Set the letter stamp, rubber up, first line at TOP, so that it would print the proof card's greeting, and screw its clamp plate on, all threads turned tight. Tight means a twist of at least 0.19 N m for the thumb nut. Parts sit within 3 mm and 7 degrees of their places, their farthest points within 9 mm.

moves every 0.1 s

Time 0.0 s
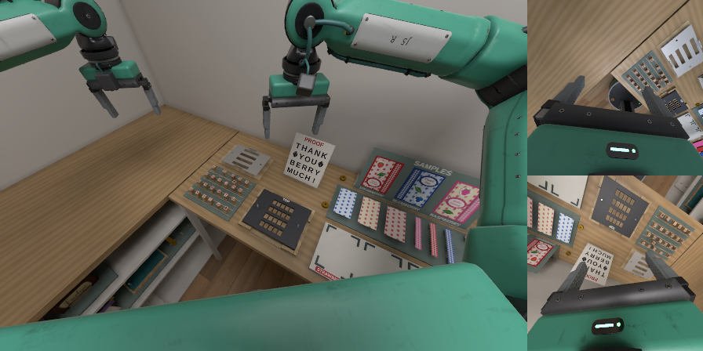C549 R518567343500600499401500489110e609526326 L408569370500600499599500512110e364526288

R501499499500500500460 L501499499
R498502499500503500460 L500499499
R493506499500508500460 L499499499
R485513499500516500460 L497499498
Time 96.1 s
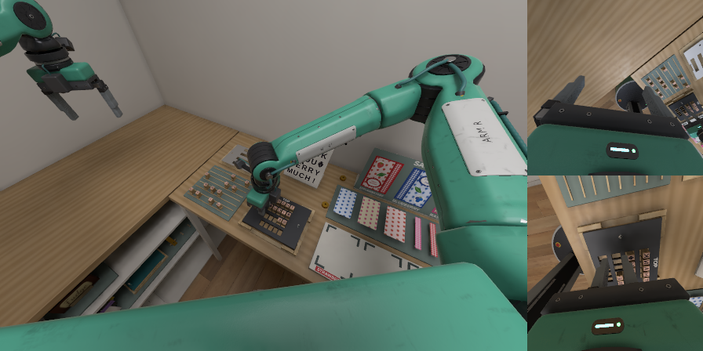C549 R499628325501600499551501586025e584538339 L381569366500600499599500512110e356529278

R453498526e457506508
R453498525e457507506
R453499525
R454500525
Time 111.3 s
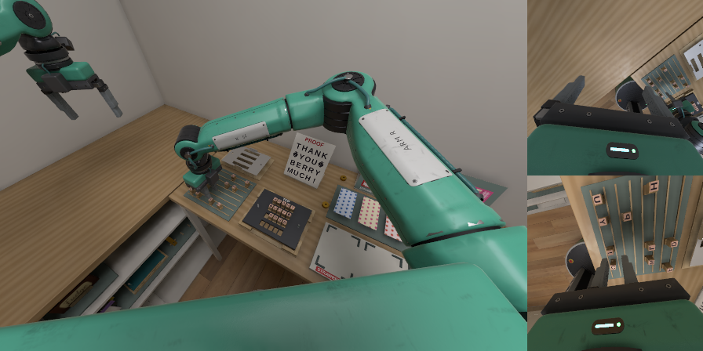C549 R453628340501600498550501586025e543546340 L382569366500600499599500512110e356529278

R462508515
R472515511
R486519506
R496518502
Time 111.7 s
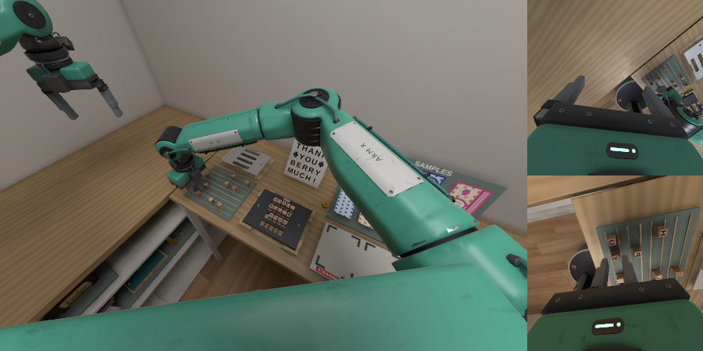C549 R440634345501600498550501586025e530553337 L382569366500600499599500512110e357529278

R501514500
R502509499
hold
R501500499
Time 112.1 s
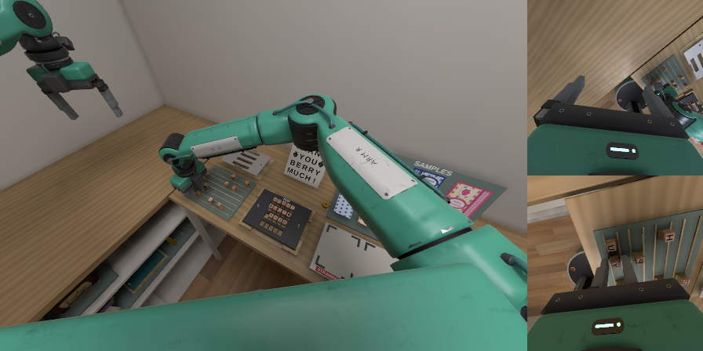C549 R440638346500600499550501586025e529555337 L382569366500600499599500512110e356529278

hold
hold
R502499499500499500484
hold
R501499499
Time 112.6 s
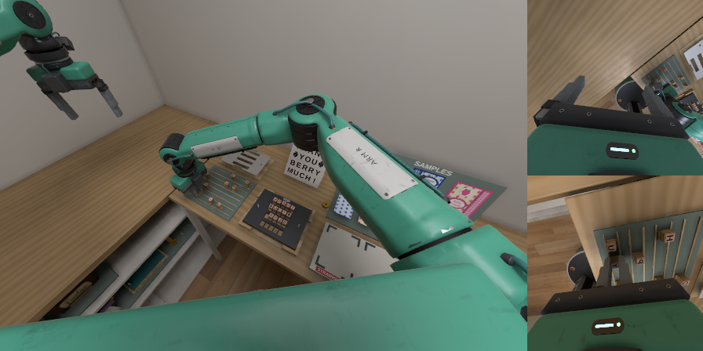C549 R440638346501600499550501587013e529555337 L382569366500600499599500512110e356529278

Re497500499
R501499499500500500495
hold
hold
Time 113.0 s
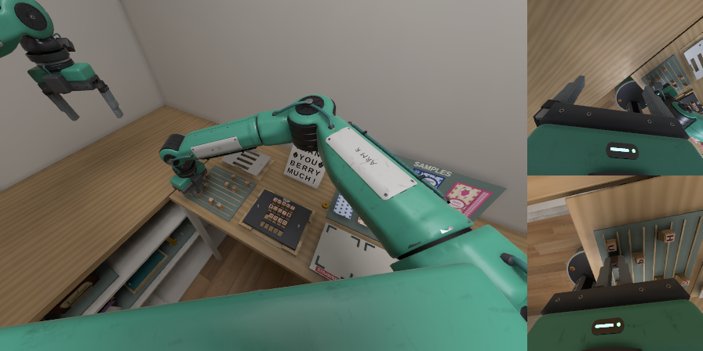C549 R440639346501600499550501587013e529555337 L382570366500600499599500512110e356530278

hold
R501493499
R502485499
R504473498
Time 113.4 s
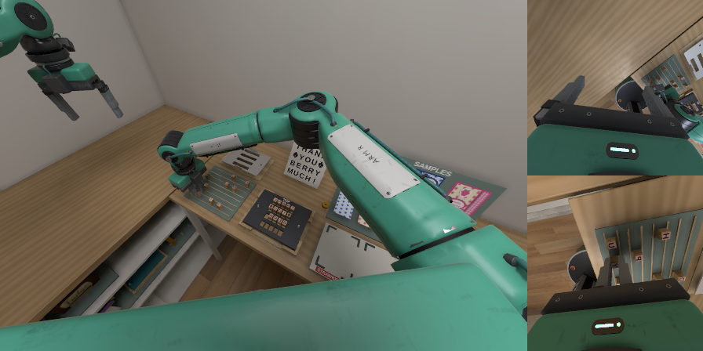C549 R441635345501600499550501587013e530554337 L382570366500600499599500512110e356529278

R510467496
R526472491
R541482484
R550491482
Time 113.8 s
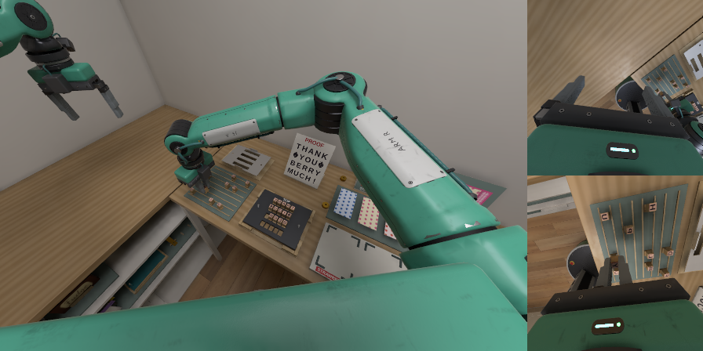C549 R453624341500600499550500587013e541545340 L382570366500600499599500512110e356529278

R552497481e545488506
R552500481
R551499481500501500500
R552500481
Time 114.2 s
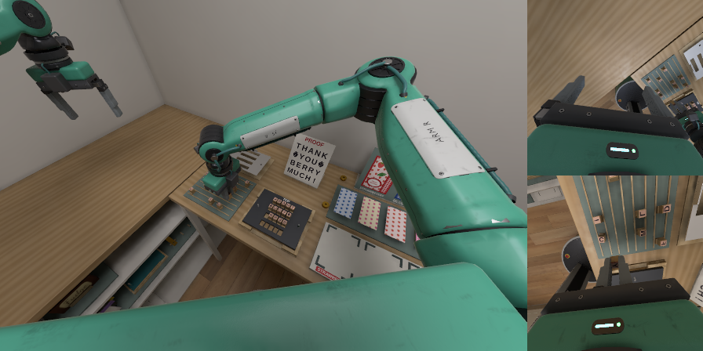C549 R472623334500600499550501586013e561539342 L382569366500600499599500512110e356529278

R552500481
R552501481
R551501481e543495493
R544504484
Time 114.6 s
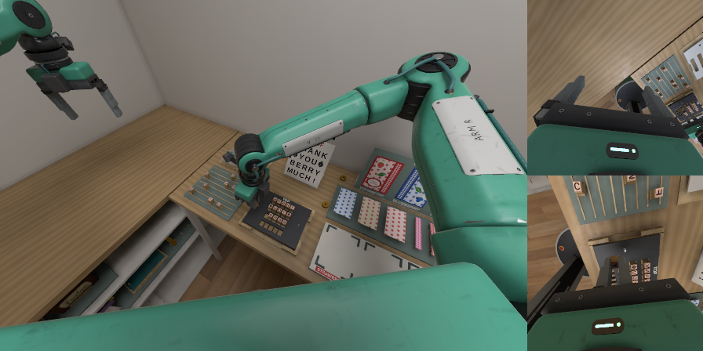C549 R496624325499600500550501586013e581537339 L381569366500600499599500512110e356529278

R535508487
R521514492
R508517497
R502514499
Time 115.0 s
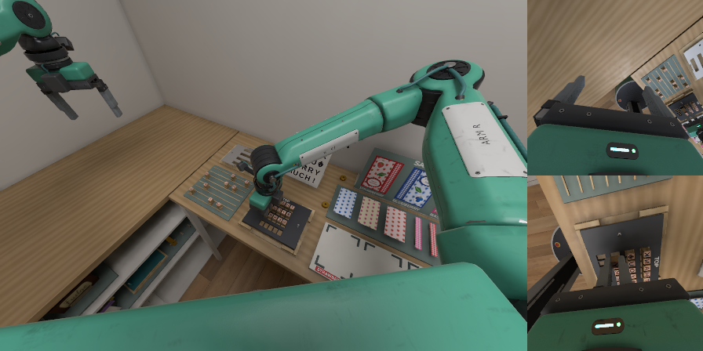C549 R503630323500600499550501586013e589540338 L381569366500600499599500512110e356529278

R501509499
R501504499
R501501499
hold
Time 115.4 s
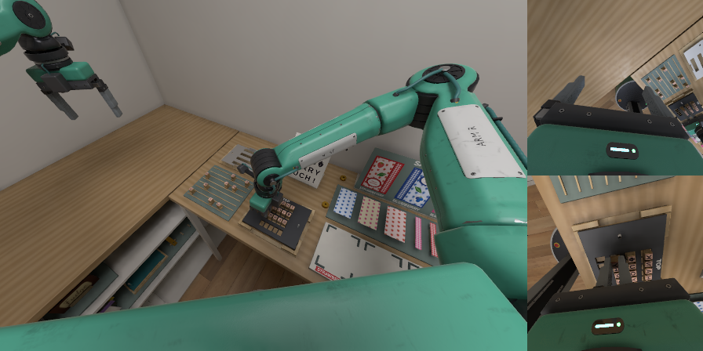C549 R503632323500600499550501586013e588541339 L381569366500600499599500512110e356529278

hold
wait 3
R501501499
R501503499
R501504499
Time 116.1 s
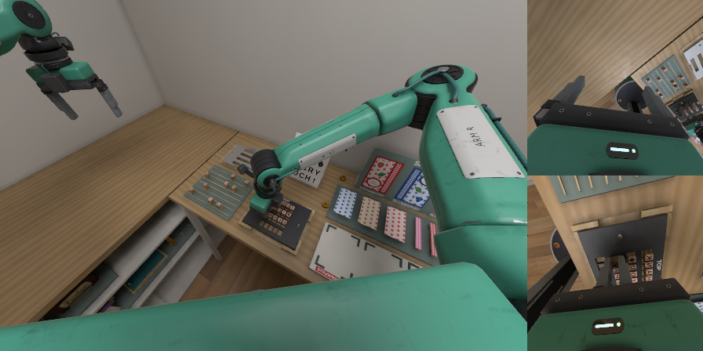C549 R503632323500600499550501586013e588542339 L381569366500600499599500512110e356529278

R501503499
R501504499
R501506499
hold
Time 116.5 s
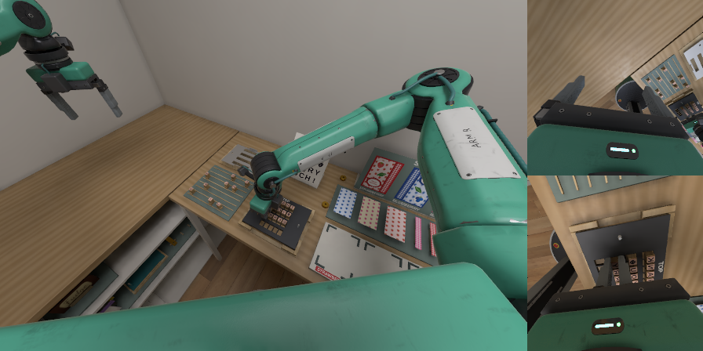C549 R503635323500600499551501586013e588543339 L381569366500600499599500512110e356529278

hold
R501500499500500500510
R501500499500500500508
hold
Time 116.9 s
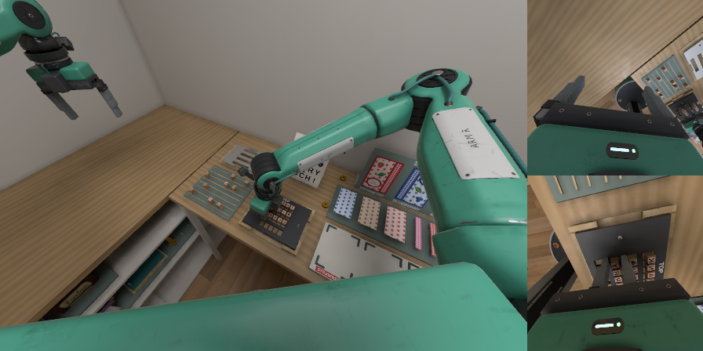C549 R503635323500600499551501586021e588543339 L381569366500600499599500512110e356529278

hold
hold
hold
R501494499500500500504
R500488500
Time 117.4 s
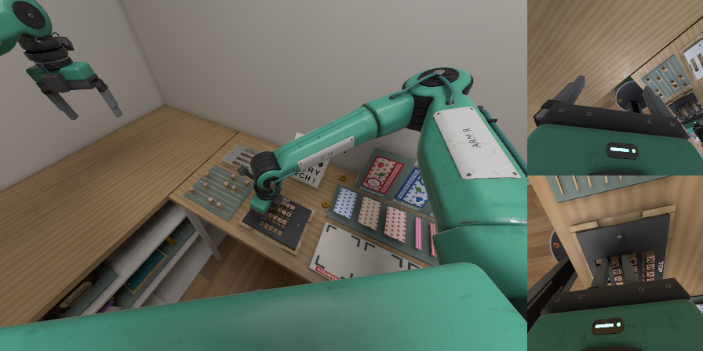C549 R503634323500600499550501586025e588543339 L381569366500600499599500512110e356529278

R494483506e496487499
R487481513e489487500
R476486522
R469494530
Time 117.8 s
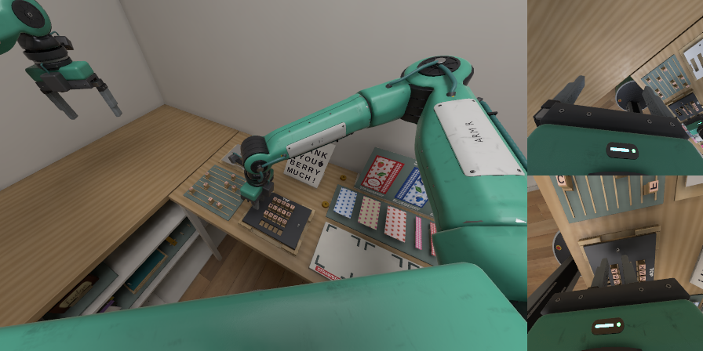C549 R495627330500600499551501586025e583538339 L381569366500600499599500512110e356529278

R466498534
R465499535
R465501533
R468504530
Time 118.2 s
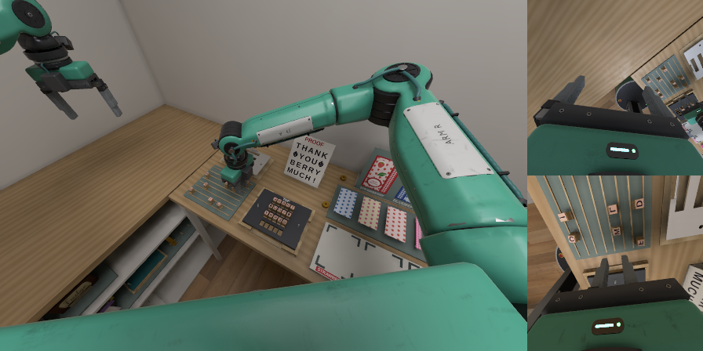C549 R480628345501600498551501586025e570542342 L381569366500600499599500512110e356529278

R476511524
R485517516
R493518508
R499516502
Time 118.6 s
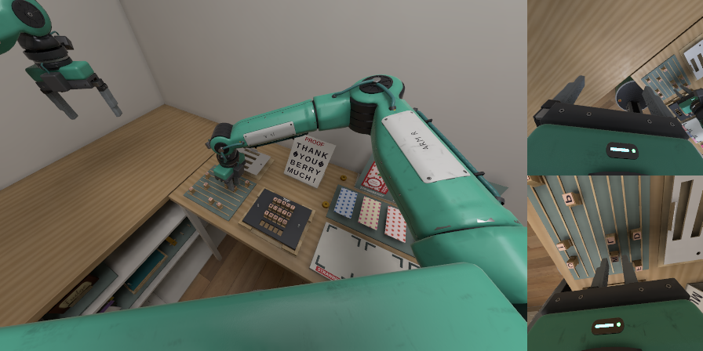C549 R474635352501600499550501586025e562548342 L382569366500600499599500512110e356529278

R501511499
R501507499
R501503499
hold
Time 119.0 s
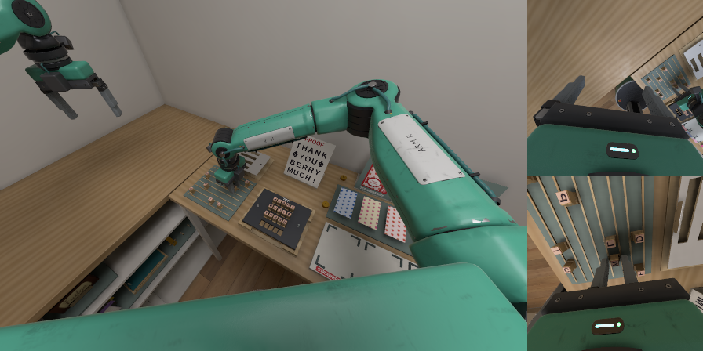C549 R474638351500600499550501586025e561550343 L381569366500600499599500512110e356529278

hold
hold
R501499499501500500484
hold
R501499499500500500500
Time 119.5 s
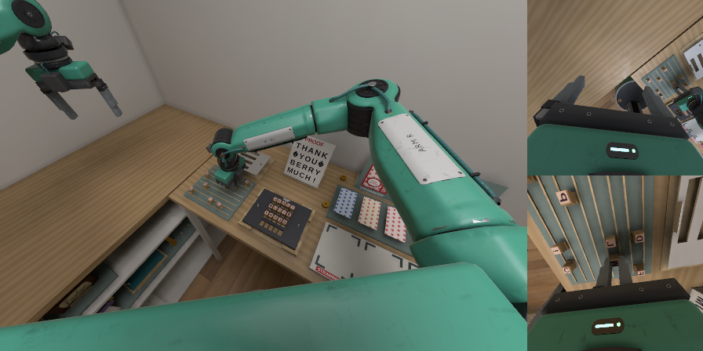C549 R474638351501600500550500586013e561550343 L381569366500600499599500512110e356529278

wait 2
R501499500500500500495
hold
R501499499
hold
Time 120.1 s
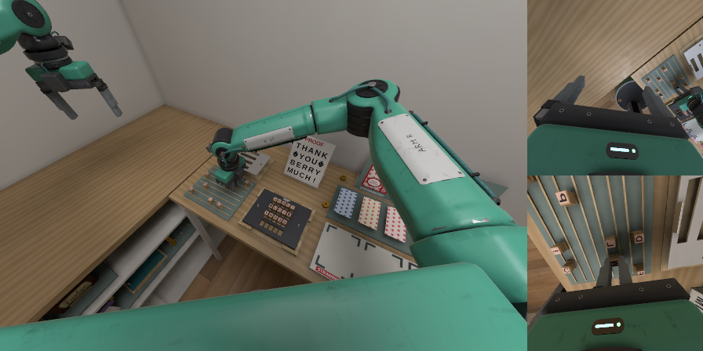C549 R474638352501600499550500586013e561550343 L381569366500600499599500512110e356529278

R501496499
R501490499
R502482499500497500500
R502476498500491500500e502487499
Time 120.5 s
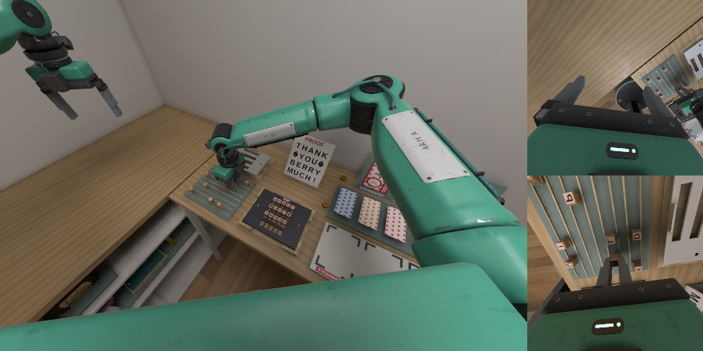C549 R474633352501600499547500588013e562548343 L382569366500600499599500512110e356529278

R504475495500482500500e504487499
R508477490500472500500e509490499
R513483486500466500500e513494499
R517489483499464500500e516496499
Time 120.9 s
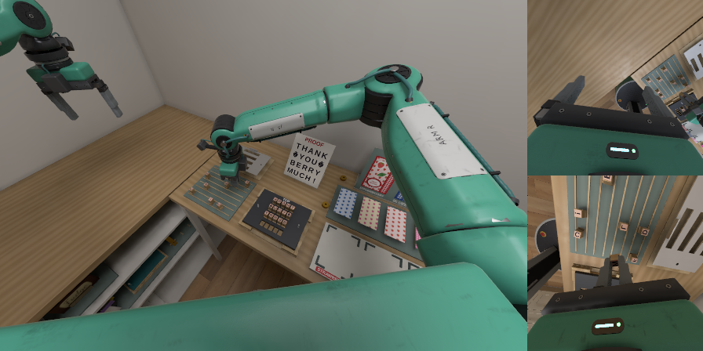C549 R478624347501600500506500600013e566543342 L381569366500600499599500512110e356529278

R518494481499463500500e517499499
R518498481500463500500e516501499
R517499480500464500500e516501499
R518499480499464500500e516499498
